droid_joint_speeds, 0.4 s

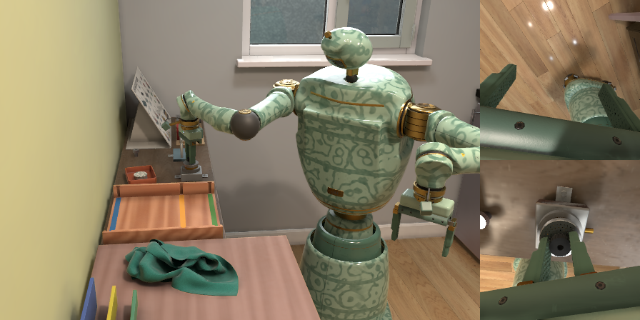R joints 100 -11 90 120 57 111 63, 351 -491 73, -1 0 -100, -46 -89 0, 25. L joints 107 62 -86 91 133 -120 70, 538 389 139, 0 0 -100, 0 -100 0, 110. Torso joints 221. Camera 1647 638 779, -76 -53 -38, -58 81 2

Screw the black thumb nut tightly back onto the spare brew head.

[-0.31, 0.02, -0.25, 0.01, -0.08, 0.47, 1.66, 1.00, 0.00, 0.00, 0.00, 0.00, 0.00, 0.00, 0.00, 0.00, -0.001]
